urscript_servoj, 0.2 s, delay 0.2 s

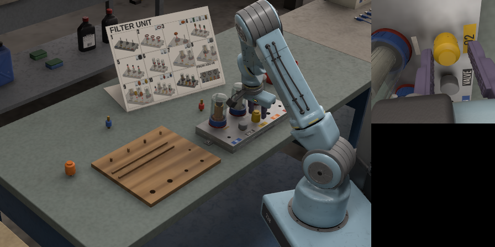R joints 50 36 -44 120 22 35 24, 80 -445 916, -15 -11 -98, -55 83 0, 38. Torso joints 511. Base. Camera 802 1040 1918, -26 -80 -55, -96 29 4
servoj([0.8666, 0.6237, -0.7763, 2.1025, 0.3884, 0.6062, 0.4166])
rq_move(120)
set_torso([0.511])
set_base([0.000, 0.000, 0.0000])

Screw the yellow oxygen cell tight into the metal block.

servoj([0.9895, 0.5439, -0.6020, 2.1460, 0.3433, 0.4833, 0.1248])
set_base([0.000, 0.000, 0.0002])
